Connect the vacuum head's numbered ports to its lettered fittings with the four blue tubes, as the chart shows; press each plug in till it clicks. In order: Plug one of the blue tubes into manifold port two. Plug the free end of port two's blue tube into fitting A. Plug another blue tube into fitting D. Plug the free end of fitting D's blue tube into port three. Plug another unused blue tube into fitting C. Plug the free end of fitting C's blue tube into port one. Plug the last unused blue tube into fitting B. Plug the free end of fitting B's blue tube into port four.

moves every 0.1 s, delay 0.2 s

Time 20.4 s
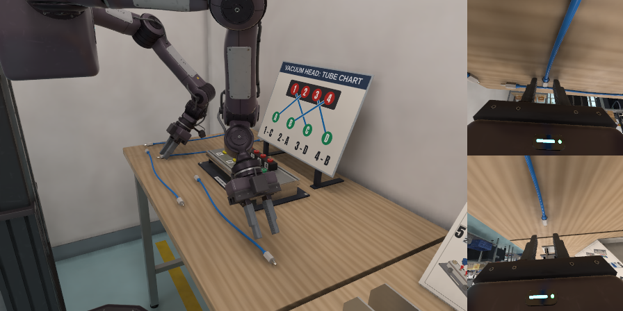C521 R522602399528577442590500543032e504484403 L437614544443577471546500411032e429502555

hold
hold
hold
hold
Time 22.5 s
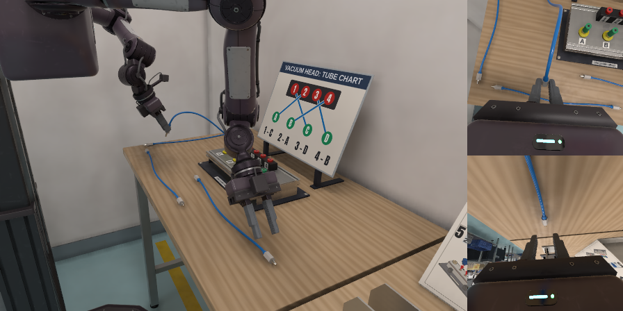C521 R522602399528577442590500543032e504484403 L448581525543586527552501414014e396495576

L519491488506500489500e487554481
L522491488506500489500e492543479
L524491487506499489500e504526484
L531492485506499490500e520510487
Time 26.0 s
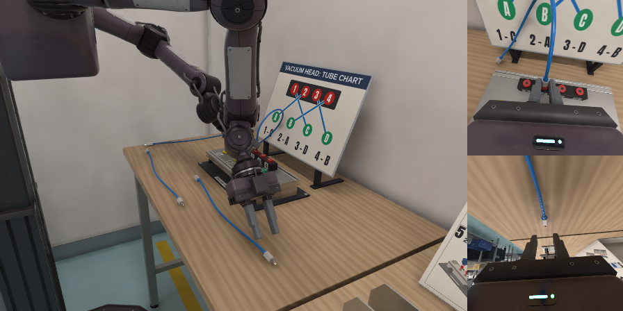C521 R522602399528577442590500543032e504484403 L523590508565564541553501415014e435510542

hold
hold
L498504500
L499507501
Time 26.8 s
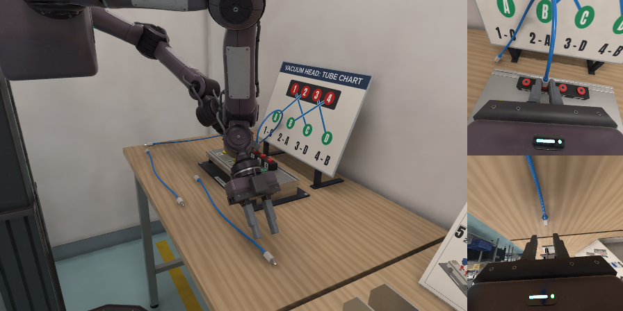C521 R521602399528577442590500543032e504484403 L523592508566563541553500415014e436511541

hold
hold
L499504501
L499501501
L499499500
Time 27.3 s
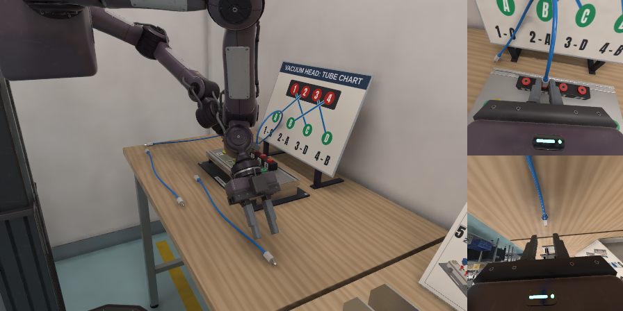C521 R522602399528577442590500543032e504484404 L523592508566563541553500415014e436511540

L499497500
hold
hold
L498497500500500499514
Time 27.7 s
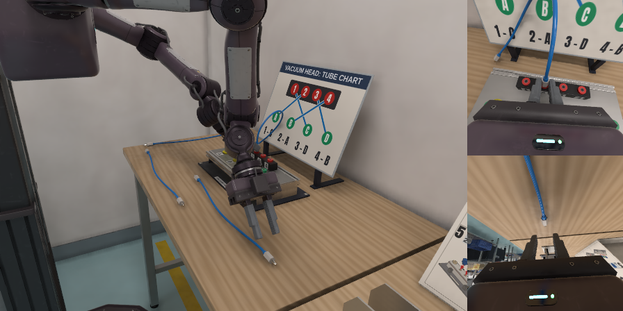C521 R522602399527577442590500543032e504484403 L523592508565565541553501415014e435511541

L498497500500500499512
hold
hold
L498500501
hold
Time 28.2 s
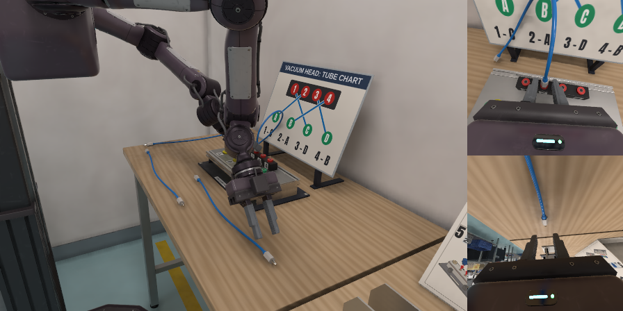C521 R522602399528577442590500543032e504484403 L523592508565564541553500415028e435511541

hold
hold
hold
hold
hold
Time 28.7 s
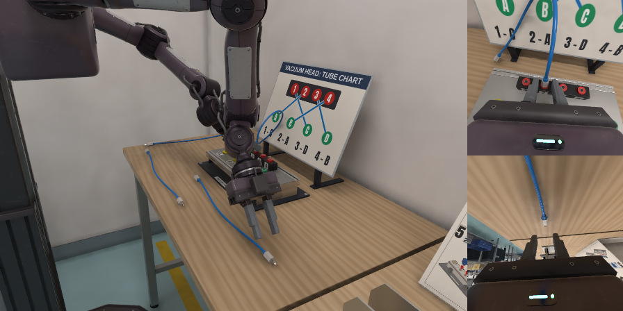C521 R522602399528577442590500543032e504484403 L523592508565564541553500415026e435511541

L493494497501501501500
L486487495502503503500e499497505
L477478497507510507500
L472472503513517511500
L476477520518524516500
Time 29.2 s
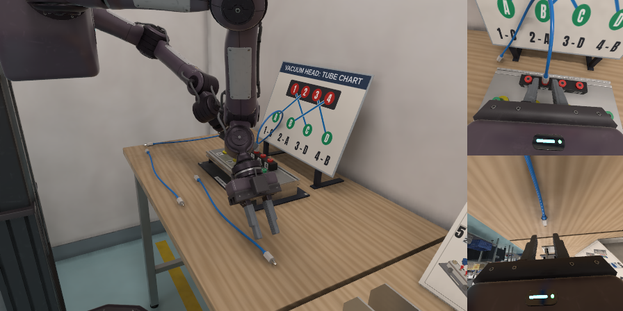C521 R522602399527577442590500543032e504484403 L519588507565565540549505413026e435510543

L484485537521530519505
L488490546523533521500
L490492547523534522500e492450522
L492492546522534521500e491452516
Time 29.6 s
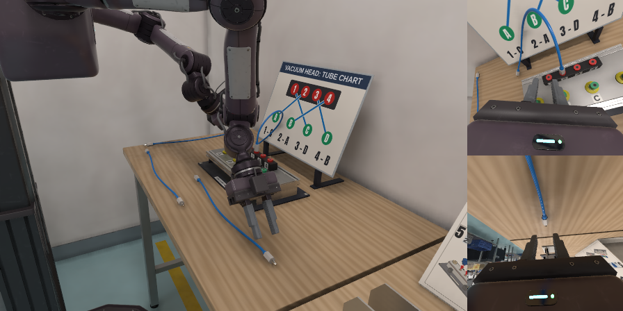C521 R522602399528577442590500543032e504484403 L510579517562571533506538408026e431499554

L494491543522534520500
L498493540521535519500
L502494538520536519500e492481506
L507495535520537518500e493494505
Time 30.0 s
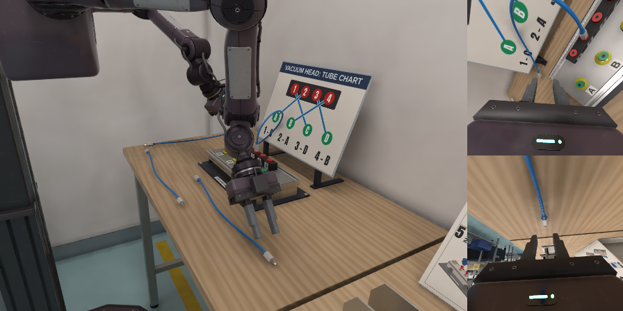C521 R522602399528577442590500543032e504484403 L508576539553580527441558444031e425476563

L511497533519538517500e499498501
L515498530517539517500e505500496
L518498527517540516500e511503492
L521500524516540516500e515507487
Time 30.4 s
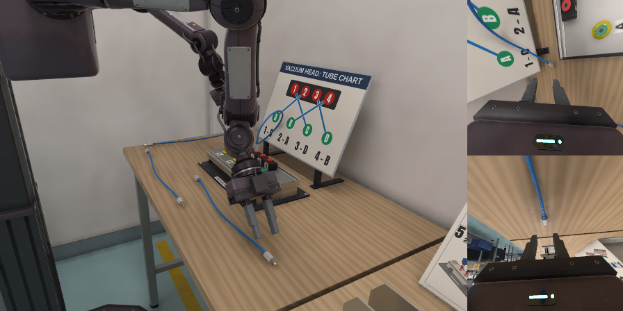C521 R522602399528577442590500543032e504484403 L511575553545586523412547496031e423473565

L522500523515539516500e522511481
L521501522514538515500e526511475
L520500521513536514500e529510470
L515498516510527510500e523510472
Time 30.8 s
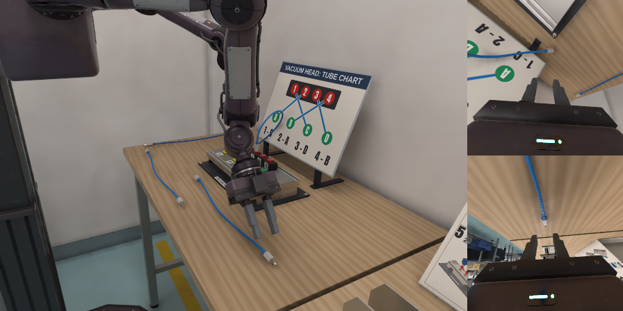C521 R522602399528577442590500543032e504484403 L521575564535592519420519557031e429475560

L508499509506517506500e516512480
L501500504503508503500e509512489
Le503507494
hold
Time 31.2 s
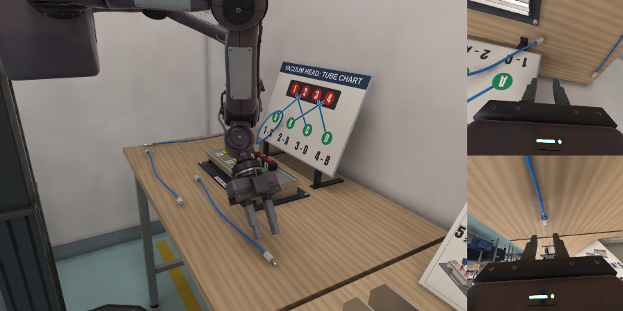C521 R522602399528577442590500543032e504484403 L528575570529594518445500584031e438479550

hold
hold
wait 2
L497499499
hold
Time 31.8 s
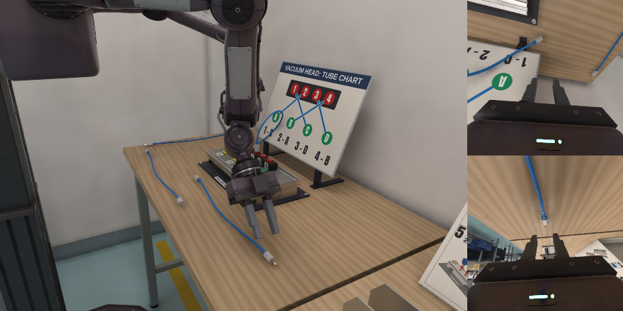C521 R522602399528577442590500543032e504484403 L528576570529594519445500583031e438480550

hold
hold
L497501499499494498500
L496505497497487497500
L494510495493478494500
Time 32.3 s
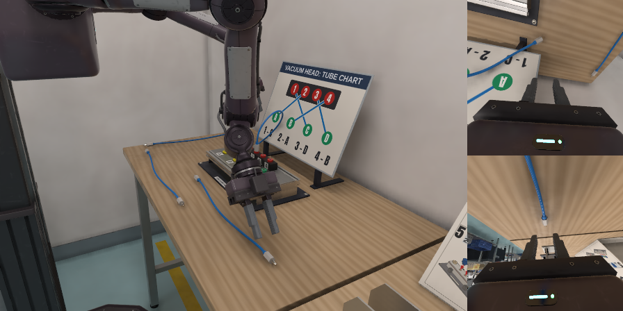C521 R522602399528577442590500543032e504484403 L527575570529594519445500583031e438479550

L492514494490469492500
L490517493488463491500
L490517492488460490500
L491518492488460489500
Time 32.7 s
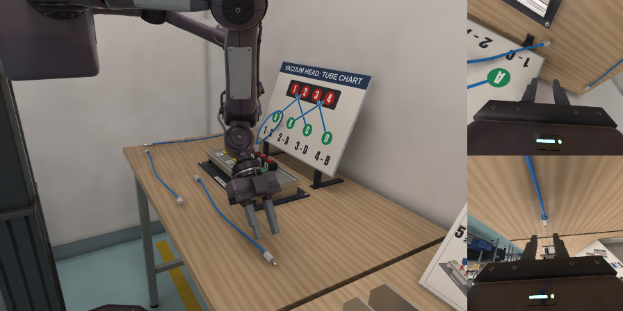C521 R522602399528577442590500543032e504484403 L525581567531593520417516554031e434486554

L491518492487460489500e494520502
L490518492487459490500
L491517491487459490500
L491518492487459489500
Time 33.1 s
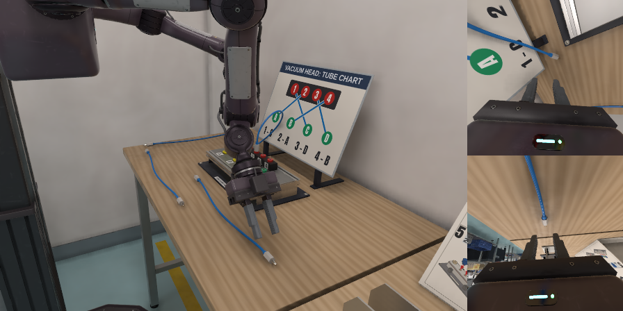C521 R522602399528577442590500543032e504484403 L522588565533592521406534500031e431492556

L491518493488460489500
L491517492488462490500
L492514493489465491500
L493510495492474494500
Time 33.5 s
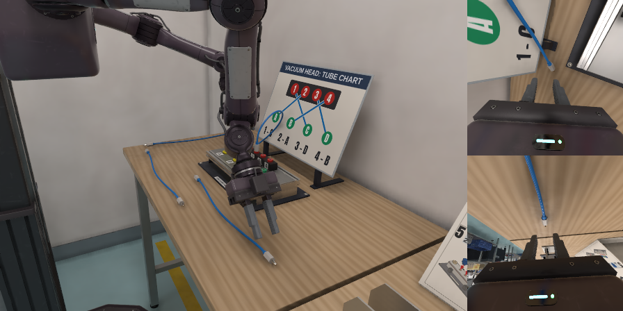C521 R522602399528577442590500543032e504484403 L519597561533591525432541439031e427503556

L495507496495485496500
L497503498498493498500e503502496
hold
hold
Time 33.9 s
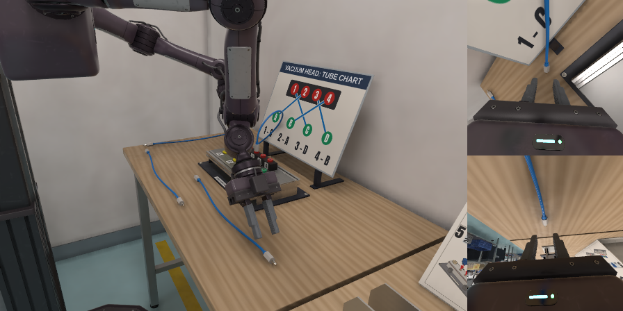C521 R522602399528577442590500543032e504484403 L517602559532591526467537413031e425509555

hold
L504505500497501497500
L509511501495501495500
L511515502496500495500
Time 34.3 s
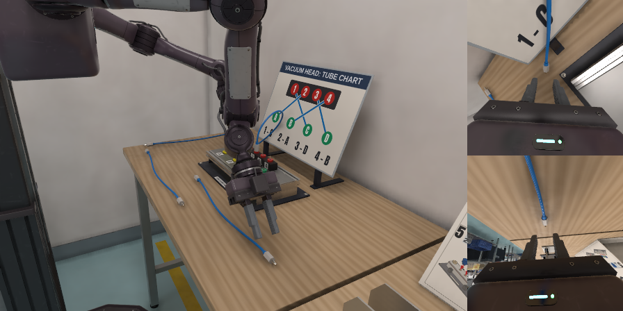C521 R522602399528577442590500543032e504484403 L516602559532591527469537413031e425509555

L513515501497500496500
L511514501498501497500
L509509500
L504504500
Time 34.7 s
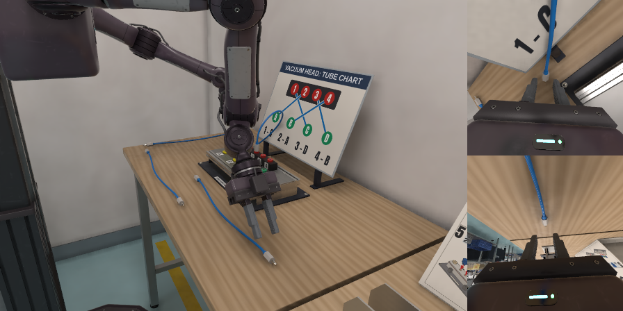C521 R522602399528577442590500543032e504484403 L522609559538590521470533411031e427512551

hold
hold
L497499500500499500468
hold
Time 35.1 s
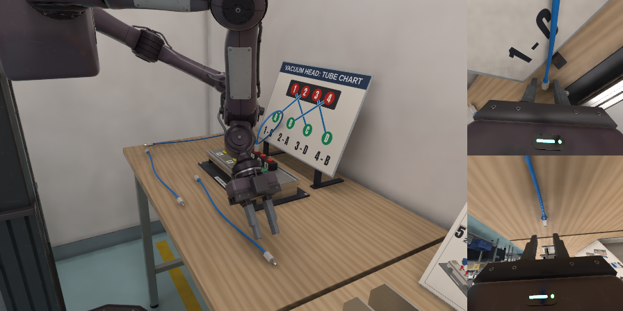C521 R522602399528577442590500543032e504484403 L525611559539590520470533411031e429514547

hold
hold
hold
hold
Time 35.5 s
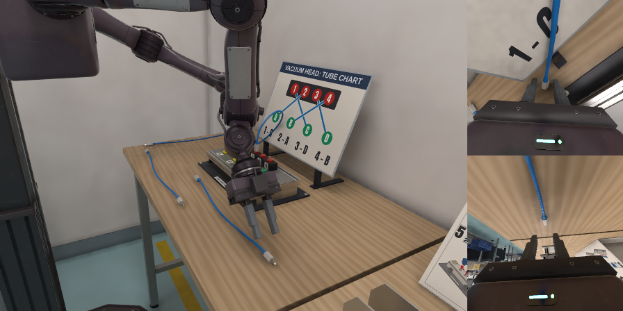C521 R522602399528577442590500543032e504484403 L525612559539590520471533410023e429514547

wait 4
L498498500
hold
L498498500
hold
hold
L498491500499501499500
L497482499497502498500
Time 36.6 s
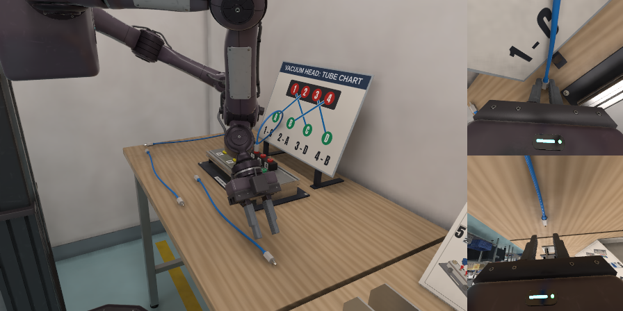C521 R522602399528577442590500543032e504484403 L525611559539590520471533410014e429514547

L493470495494503495500
L487462488491504492500
L477461479487506489500e457490539
L468465469484508487500e449493535
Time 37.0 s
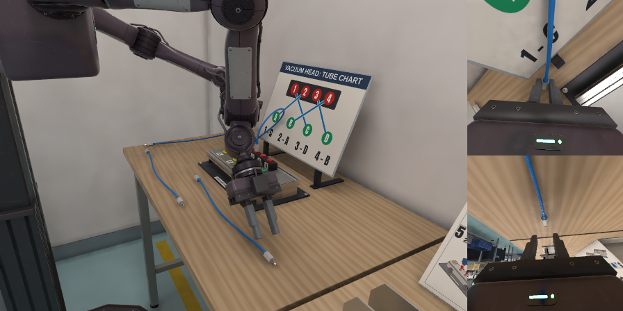C521 R522602399527577442590500543032e504484403 L524604558543589515470530410014e424511555

L464469463483509486500e445497528
L463473461482509485500e447498520
L463477460482509485500
L465480460482509485500
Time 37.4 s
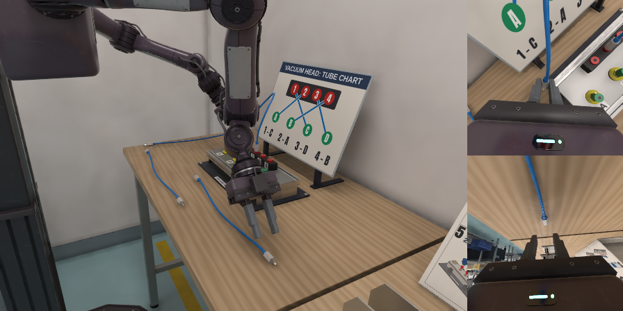C521 R522602399528577442590500543032e504484403 L512588546559580492464517408014e401508570

L475491463485508487500
L488502468488506490500
L499509479493503494500
L506511490
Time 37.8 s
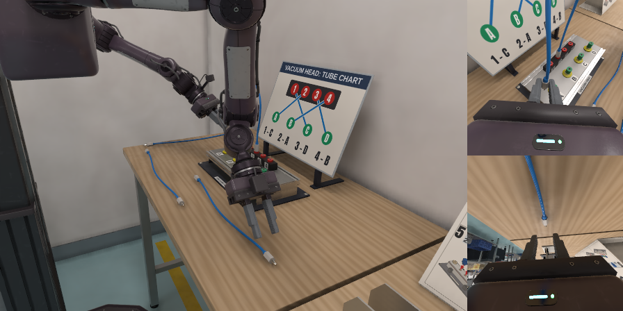C521 R522602399528577442590500543032e504484403 L498581529572561466455503411014e381508574

L505507495
hold
hold
hold
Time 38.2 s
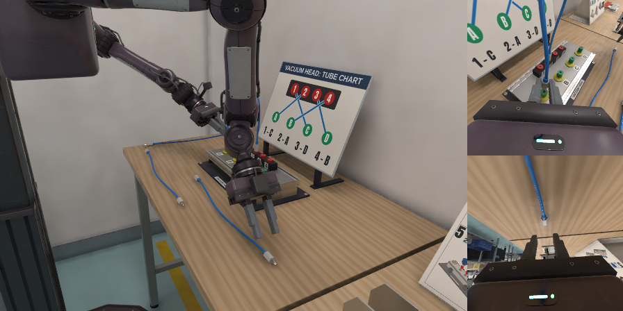C521 R522602399527577442590500543032e504484403 L500585523574554460453500412014e383512572

hold
hold
L499503500
L499507500
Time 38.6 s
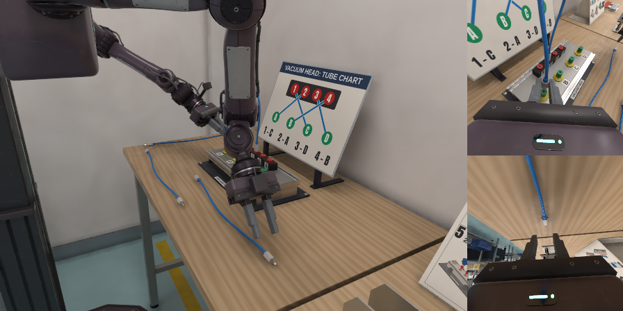C521 R522602399528577442590500543032e504484403 L499585523574555461453500412014e383512572

L498508499
L498507499
L499507499
L499507500
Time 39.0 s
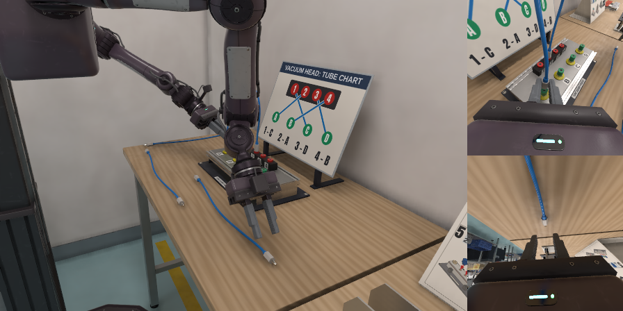C521 R522602399528577442590500543032e504484403 L499587524574555461453500412014e383514571

hold
L498502500
L498502500
hold
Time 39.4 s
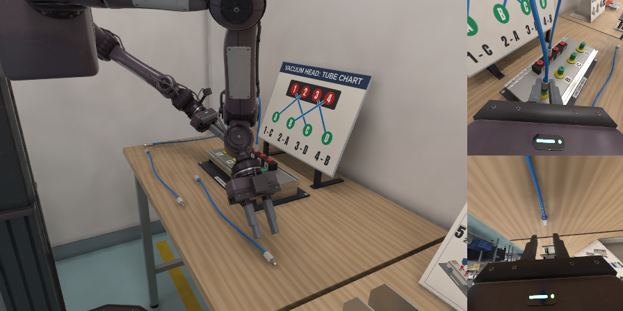C521 R522602399528577442590500543032e504484403 L499589523574554460453500412014e384515570

L498503500
L498505500
L498508500
L498509500
L498510500
